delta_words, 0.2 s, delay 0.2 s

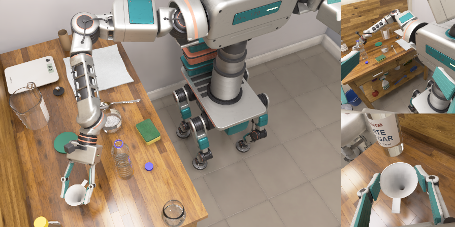R -323 1084 449, -21 59 -78, -96 1 27, 70. L 500 678 898, -95 31 8, 19 32 93, 144. Camera 2018, -1 81 59, 100 1 0

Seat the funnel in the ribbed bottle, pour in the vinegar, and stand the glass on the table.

R right 0 close 4
